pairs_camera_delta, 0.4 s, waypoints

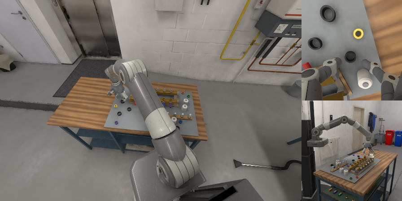R -267 -22 1039, 1 64 77, -86 -39 33, 49, tips 0 -37 176, 30 125 157, 0 35 178, -30 125 157. Base. Head -22 51. Camera 861, 0 -63 -77

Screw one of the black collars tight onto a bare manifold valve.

position x=+1 y=+29 z=+34 rotation rx=+0.0 ry=+0.0 rz=+0.2 grip=+1 thumb thumb_x=+0 thumb_y=+0 thumb_z=+0 index index_x=+0 index_y=+0 index_z=+0 middle middle_x=+0 middle_y=+0 middle_z=+0 ring ring_x=+0 ring_y=+0 ring_z=+0 | base forward=+0 left=+0 turn_left=+0.0
